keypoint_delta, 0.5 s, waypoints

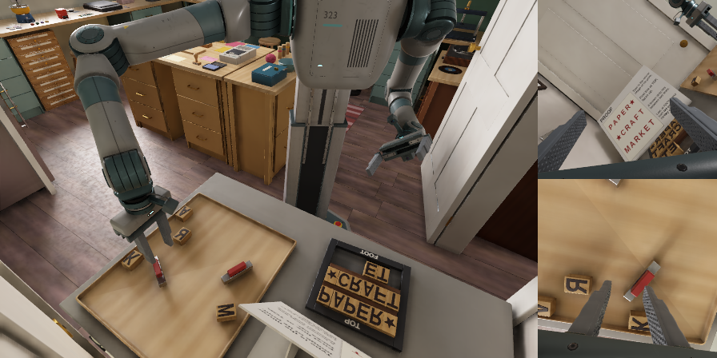R -266 614 420, 0 100 0, -49 0 -87, 49. L 351 471 608, -54 -15 -83, -67 67 32, 128. Base. Camera 1530, 1 66 75, 100 -2 0

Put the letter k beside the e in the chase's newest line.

R413518504499500499498500500 L501500500500500500499500499 B500500501
